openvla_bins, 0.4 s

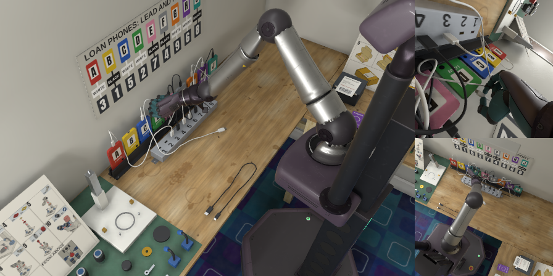R -214 -133 1421, -79 -31 53, -51 81 -30, 2, tips 17 34 107, 18 57 109, 7 45 63, -10 43 56, -22 42 51. Base. Camera 1168, 0 -65 -76

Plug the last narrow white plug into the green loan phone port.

128 129 130 128 128 128 0 128 128 128 128 128 128 128 128 128 128 128 128 128 128 128 128 128 128
